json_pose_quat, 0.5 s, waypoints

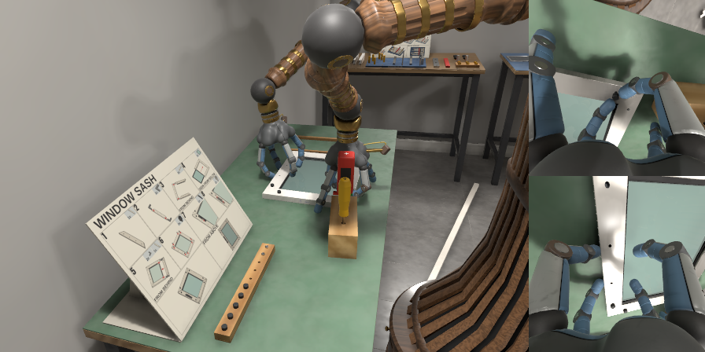R 697 -77 30, -23 3 -97, -60 78 17, 84, tips 0 -52 179, 52 0 179, 0 52 179, -52 0 179. L 476 66 25, -3 2 -100, -80 60 4, 17, tips 0 18 162, 128 0 171, 0 -18 162, -128 0 171. Base. Camera 442 1147 653, 23 -86 -46, -97 -23 -6
{"right": {"position": [0.697, -0.077, 0.030], "rotation": [0.104, 0.326, -0.938, -0.053], "gripper": 0.084, "thumb": [0.000, -0.052, 0.179], "index": [0.052, 0.000, 0.179], "middle": [0.000, 0.052, 0.179], "ring": [-0.052, 0.000, 0.179]}, "left": {"position": [0.476, 0.066, 0.025], "rotation": [0.009, 0.446, -0.895, -0.015], "gripper": 0.017, "thumb": [0.000, 0.018, 0.162], "index": [0.128, 0.000, 0.171], "middle": [0.000, -0.018, 0.162], "ring": [-0.128, 0.000, 0.171]}, "base": [0.000, 0.000, 0.000]}

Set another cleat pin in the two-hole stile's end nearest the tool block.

{"right": {"position": [0.696, -0.076, 0.030], "thumb": [0.000, -0.052, 0.180], "index": [0.051, 0.000, 0.179], "middle": [0.000, 0.051, 0.179], "ring": [-0.051, 0.000, 0.179]}, "left": {"position": [0.478, 0.065, 0.039], "rotation": [0.003, 0.446, -0.895, -0.005], "gripper": 0.019, "thumb": [0.000, 0.019, 0.163], "index": [0.146, 0.000, 0.158], "middle": [0.000, -0.019, 0.163], "ring": [-0.145, 0.000, 0.159]}}
